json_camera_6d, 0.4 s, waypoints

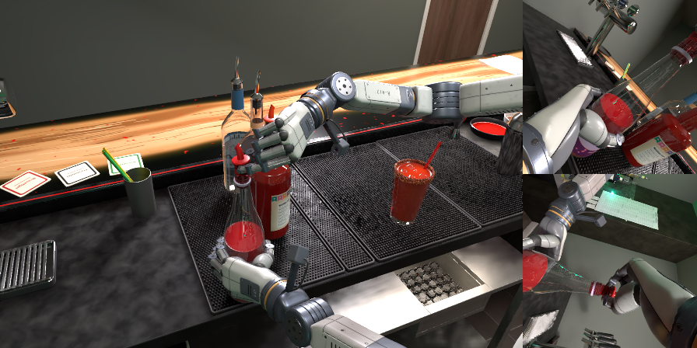R -28 -16 683, -92 39 9, 10 43 -90, 5, tips 15 33 124, 16 61 125, 6 45 62, -10 43 56, -22 41 51. L -31 137 789, 1 -35 94, 100 1 -1, 70, tips 15 -7 124, 21 -92 126, 4 -91 125, -13 -92 122, -28 -90 109. Camera 682, 0 -83 -56
{"right": {"position": [-0.028, -0.016, 0.683], "rotation": [0.388, 0.812, 0.437, 0.102, 0.433, -0.895], "gripper": 0.005, "thumb": [0.015, 0.033, 0.124], "index": [0.016, 0.061, 0.125], "middle": [0.006, 0.045, 0.062], "ring": [-0.010, 0.043, 0.056], "little": [-0.022, 0.041, 0.051]}, "left": {"position": [-0.031, 0.137, 0.789], "rotation": [0.005, -0.936, -0.353, 1.000, 0.008, -0.009], "gripper": 0.070, "thumb": [0.015, -0.007, 0.124], "index": [0.021, -0.092, 0.126], "middle": [0.004, -0.091, 0.125], "ring": [-0.013, -0.092, 0.122], "little": [-0.028, -0.090, 0.109]}}

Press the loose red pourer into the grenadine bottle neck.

{"right": {"position": [-0.027, -0.014, 0.685], "rotation": [0.385, 0.789, 0.478, 0.097, 0.481, -0.872], "gripper": 0.000, "thumb": [0.020, 0.048, 0.119], "index": [0.019, 0.045, 0.119], "middle": [0.006, 0.045, 0.062], "ring": [-0.011, 0.042, 0.057], "little": [-0.021, 0.041, 0.052]}, "left": {"position": [-0.031, 0.138, 0.789], "rotation": [0.002, -0.936, -0.353, 1.000, 0.006, -0.011], "gripper": 0.055, "thumb": [0.014, -0.023, 0.123], "index": [0.021, -0.089, 0.126], "middle": [0.005, -0.080, 0.125], "ring": [-0.013, -0.087, 0.122], "little": [-0.028, -0.089, 0.109]}}
